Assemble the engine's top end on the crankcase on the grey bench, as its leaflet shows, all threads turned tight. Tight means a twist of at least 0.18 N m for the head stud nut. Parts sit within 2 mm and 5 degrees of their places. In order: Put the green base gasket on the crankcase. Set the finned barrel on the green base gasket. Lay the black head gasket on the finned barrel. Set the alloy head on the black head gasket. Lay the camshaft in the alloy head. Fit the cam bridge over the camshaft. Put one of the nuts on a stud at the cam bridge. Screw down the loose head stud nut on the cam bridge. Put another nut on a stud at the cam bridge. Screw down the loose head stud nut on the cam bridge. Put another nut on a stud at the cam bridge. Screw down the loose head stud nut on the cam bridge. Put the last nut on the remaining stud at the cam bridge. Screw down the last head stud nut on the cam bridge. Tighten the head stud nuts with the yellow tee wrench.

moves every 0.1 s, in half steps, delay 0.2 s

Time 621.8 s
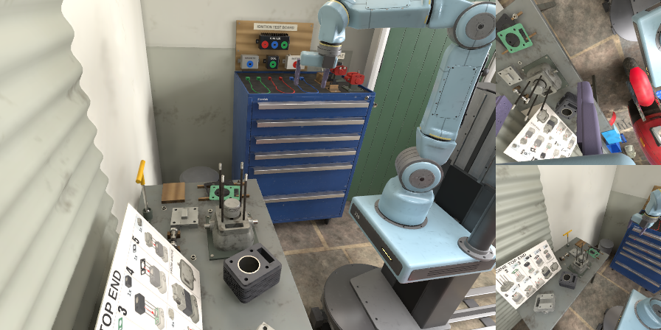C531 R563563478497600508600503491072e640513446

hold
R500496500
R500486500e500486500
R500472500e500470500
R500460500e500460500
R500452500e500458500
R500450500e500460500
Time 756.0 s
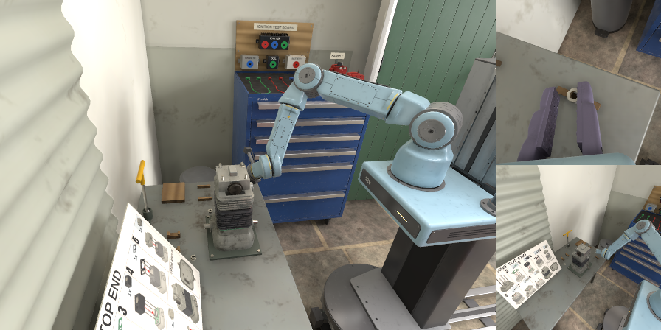C531 R501667502448564556573500568020e559568506

R498502498500500500500e507516511
Re505508507
hold
hold
hold
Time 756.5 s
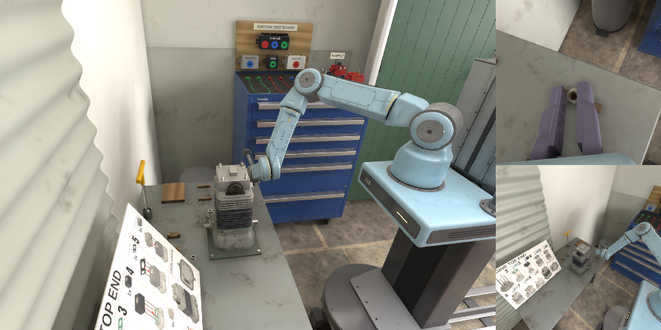C531 R501669501447564556573500569012e561571508

R500476500
R500448500500496500500
R498424500500490500500
R498408500500484500500e530420516
R496398498500478500500e538408515
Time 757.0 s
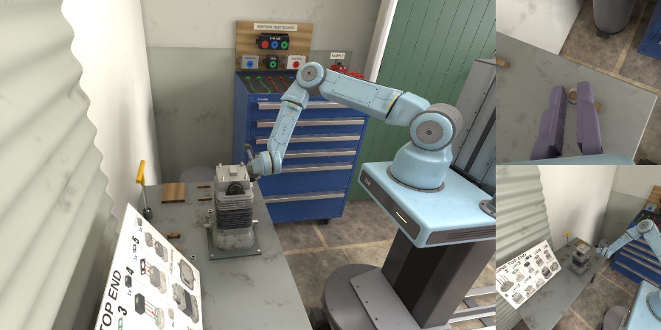C531 R501661501446564555571499570012e562566508

R498398498500478500500e543406509
R497398496500478500500
R498398498500478500500
R497398494500476500500
R496400483500474500500
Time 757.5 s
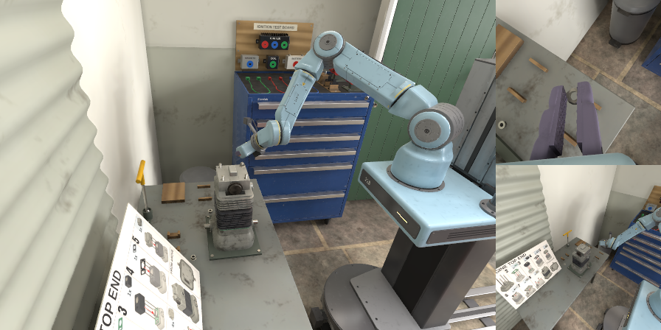C531 R500631500436564542554499584012e575536511

R492406465500472500500
R491420444500470500500
R487440422500470500500e516456472
R485462408500472500500e497476471
R482482397500474500500e480490469
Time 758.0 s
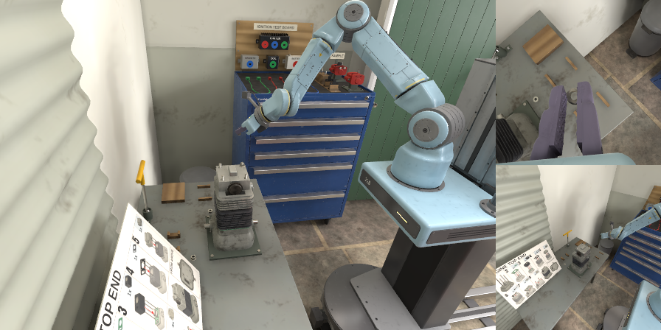C531 R498607488427564524530499595012e585517504

R485494395500476500500
R485498395498476500500
R485500393498476500500
R485500393500478500500
R487500396500478500500
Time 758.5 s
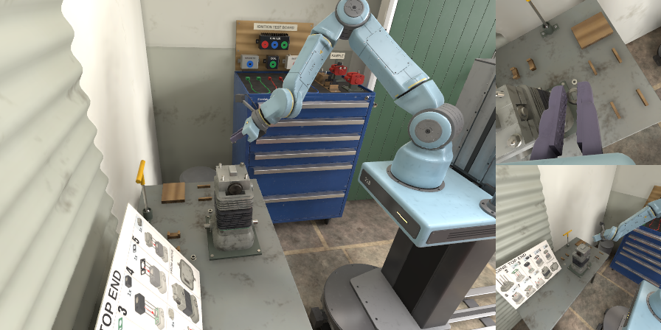C531 R494605459424564505507499600012e577516495

R487500394500476500500
R487500396500476500500e464514463
R486500400500478500500
R487502408500480500500
R491512439500486500500
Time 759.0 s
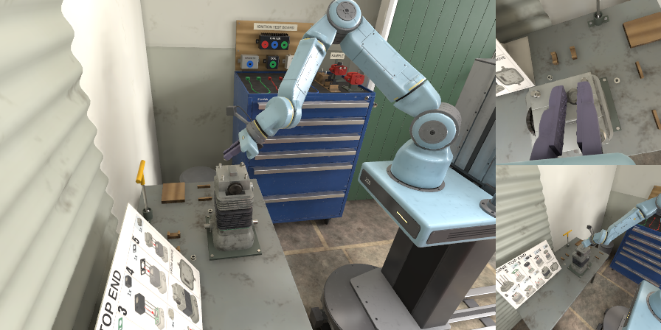C531 R490605431424564489485499599012e567518483

R497520471
R499514492
R500504498
hold
R500500500
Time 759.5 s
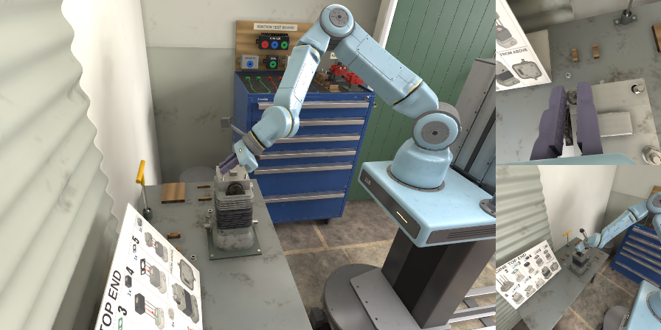C531 R489608422425564485479499598012e563522479

R500502500
R500506500
R500512500
R500514500
R500512500
hold
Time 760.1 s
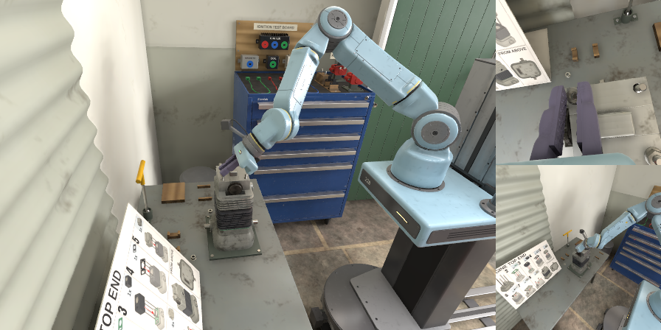C531 R489610422425564485479499598012e562524480

hold
hold
R500504500
R500508500
R500508500
R500508500
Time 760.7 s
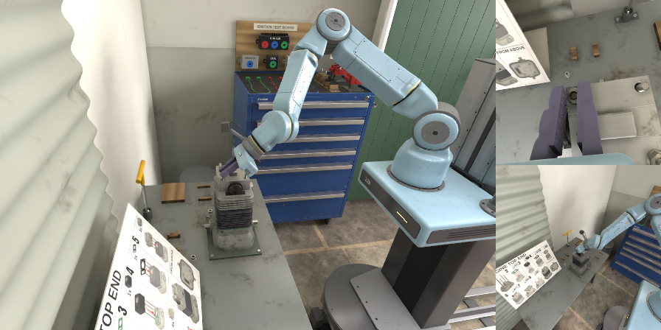C531 R489611422425564485479499598012e561525480

hold
hold
R500506500500498500510
hold
R500506500500500498500
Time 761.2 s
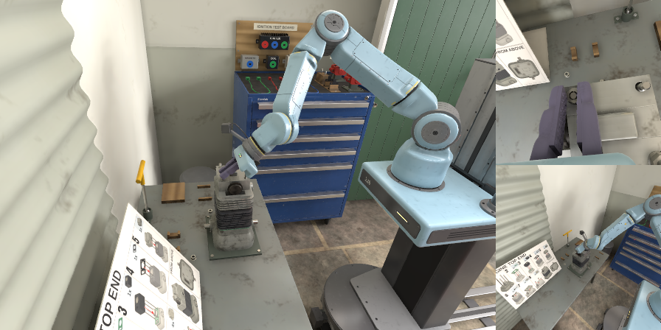C531 R489612422425564484479499598012e561526481

hold
hold
R498502504
R497502506500500496500
R499502506503500488500
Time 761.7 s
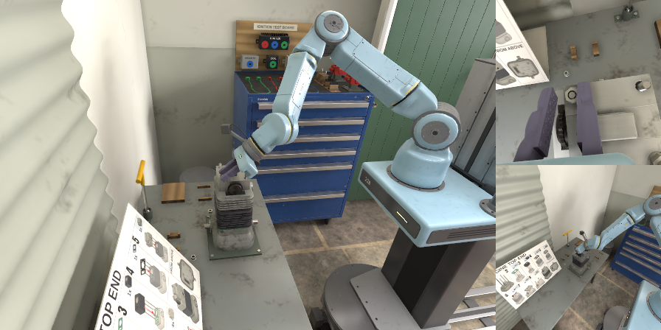C531 R489613422425564484479499598022e560526481

R500504502505500478500
R500502498505500472500
R502502500506500470500
R504502500505500474500
R502498498504500482500
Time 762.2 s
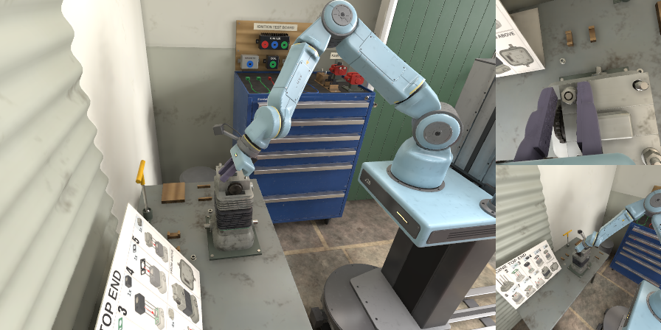C531 R489613423439579487479499598022e563516467

R498498502504500486500
R498500502503500488500e501494476
R500500500504500486500
R502500498504500486500
R502500502504500486500
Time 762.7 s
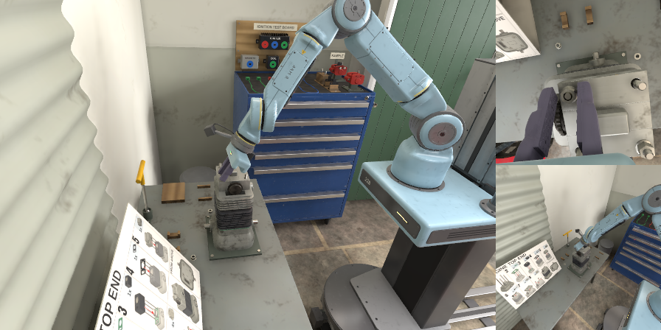C531 R488613423451586490479499598022e563512458

R500500500504500486500
R502502500504500480500
R502502502506502468500
R502504502509502459500
R504504499509500459500
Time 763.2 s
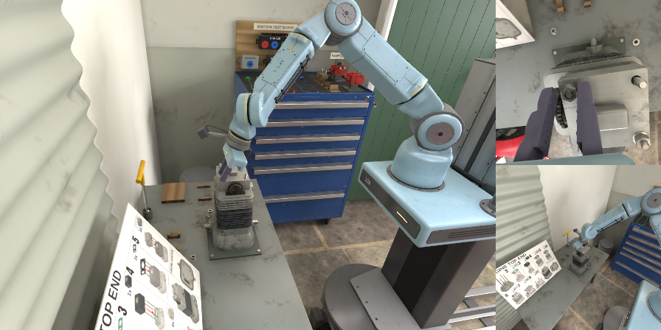C531 R489613423468595494479499598022e560519465

R504502498507500463500
R504500500506500470500e474540495
R502500500504496480500
R498500500503464490500e484538518
R494500497502426496500
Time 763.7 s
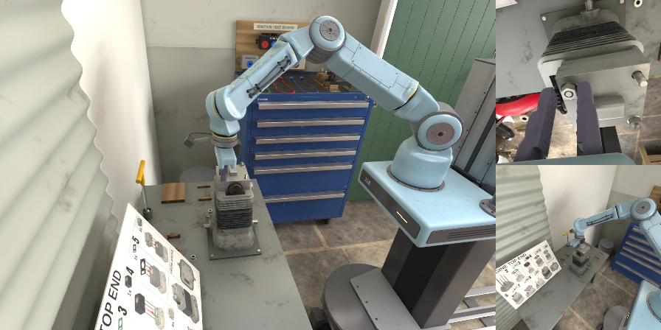C531 R489613423496600500478499598022e553528464

R492502499502404498500
R493500493500396500500
R495500493500392500500e489544525
R495502493500388500500
R497502492500390500500
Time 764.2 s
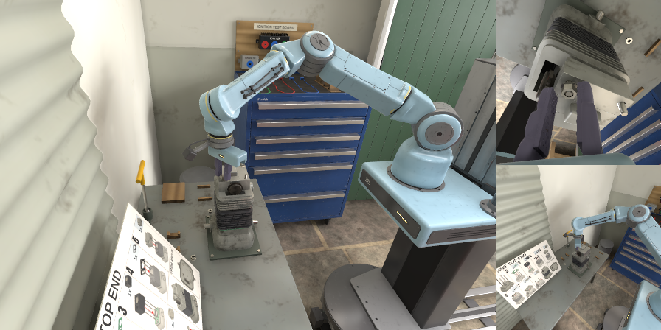C531 R488613422500600501411499545022e549541471

R499500490500392500500
R501500490500392500500e490544515
R503500490500392500500e490546515
R505502493500388500500e492544513
R507500493500390500500e495542511
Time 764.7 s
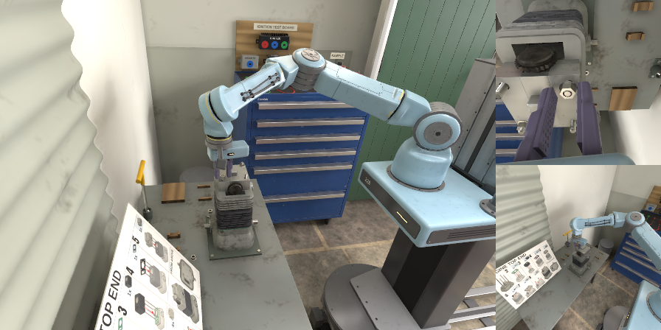C531 R488613419500600501416500445022e546553475

R509500495500392500500e495544511
R510502497500390500500e495544511
R510502499500392500500e497544512
R508500499500390500500e497544508
R508500501500392500500e497544506
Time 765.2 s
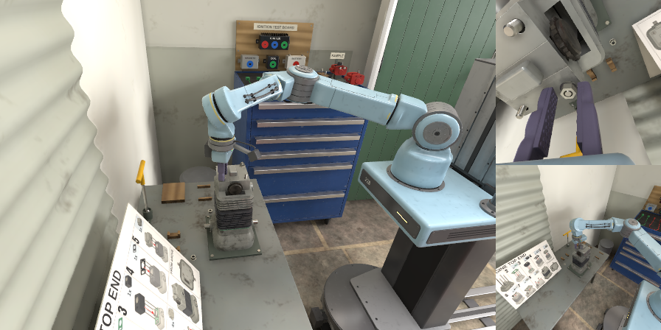C531 R490614418500600501506501400022e545565478

R510500503500392500500e501546510
R507502507500392500500e499546506
R505502507500390500478e500548504
R501500506500420502500
R496500503500464502500
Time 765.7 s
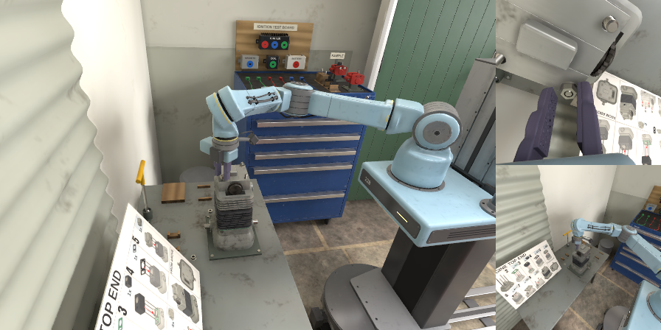C531 R492614419500600501584501446022e544575480

R498500500
R498500500
hold
hold
R499500496500546500500
R497500494500590500500e500460500
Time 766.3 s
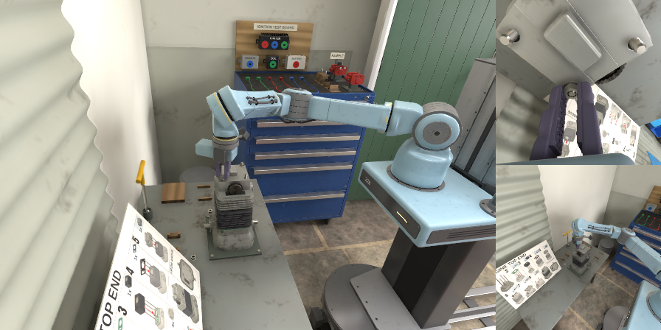C531 R492614420499600501595501470012e544579480

R495500495500606500500
R495500495500606500500e500458496
R494500497500608500500
R492500497500606500500e503456492
R492500499500606500500e503458490
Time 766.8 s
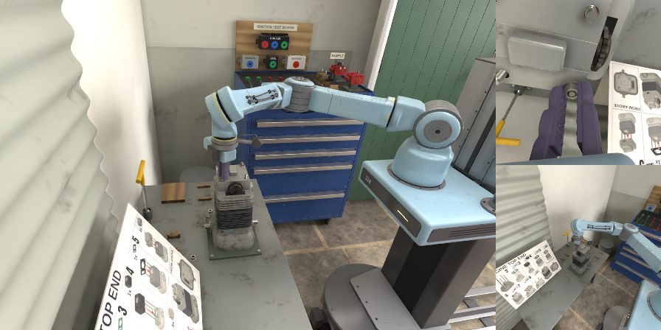C531 R491614419499600501541501409012e545568480

R492500501500606500500e503454488
R494500501500606500500e505456491
R494500503500604500500
R496500503500606500500
R495500505500608500500e507460489
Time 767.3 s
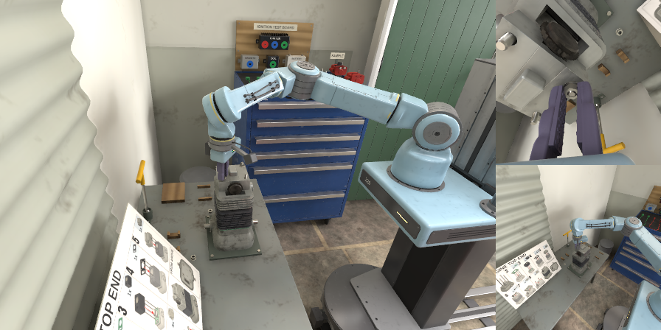C531 R490614419499600501453501412012e546558477

R497500506500608500500
R499500506500606500500
R499500506500606500500e508460483
R501500506500606500500
R503500506500604500500
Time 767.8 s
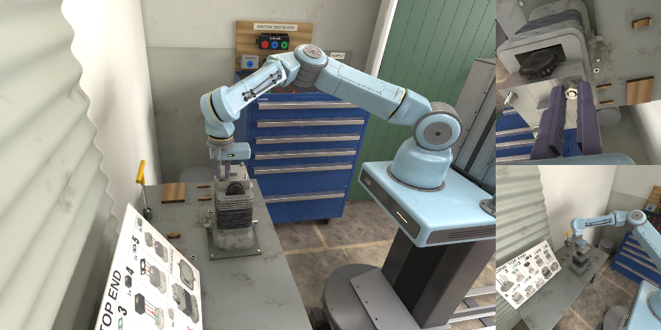C531 R489614420500600501400500493012e548546473

R503500504500606500500e511462479
R505500505500606500500
R506500503500606500500
R506500501500606500500
R506500501500606500500e510468471
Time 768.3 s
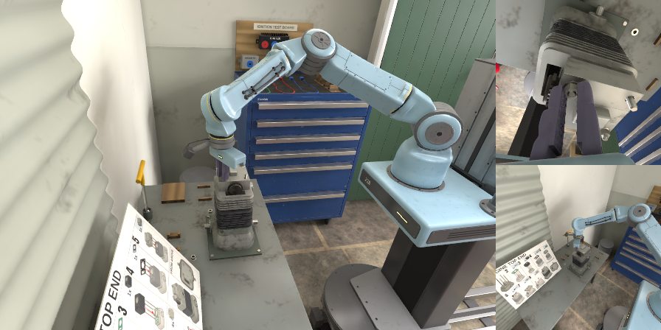C531 R489614422500600501441499581012e550535468

R506500499500606500500
R506500499500606500500
R506500497500602500500
R504500497500598500500e507482473
R505500495500596500500
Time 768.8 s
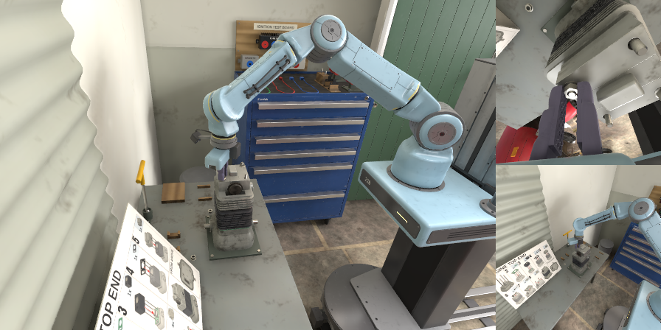C531 R491614422499600500546500589012e554525457

R503500494500598500500
R503500494500596498500
R501500494500596500500
R501500494500596500500
R499500494500596500500
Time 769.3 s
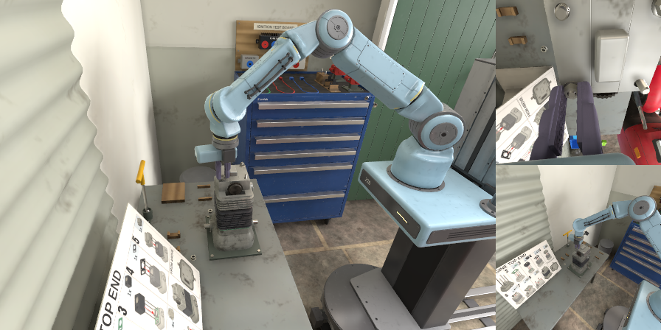C531 R491614421499600501597500525012e555523454

R499500494500582500510
R499500496500548500509
hold
hold
R500502502500486500500e496508514
